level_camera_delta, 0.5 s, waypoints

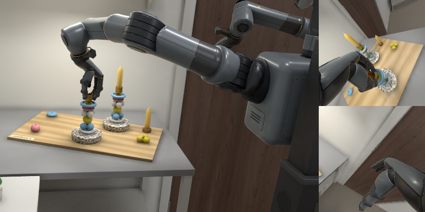R 272 291 1482, 0 100 0, -23 0 97, 96, tips 17 -13 122, 29 106 123, 6 107 125, -18 107 121. L -205 403 1276, -10 98 -17, -55 -20 -81, 21, tips 17 -28 123, 25 -65 124, 6 -65 124, -13 -41 58. Base. Camera 1382, 3 31 95, 99 -11 0

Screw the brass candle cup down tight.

R501500500t500500500 L498500498501630500485t500491498i500504500m500504499r500500500 B500500500
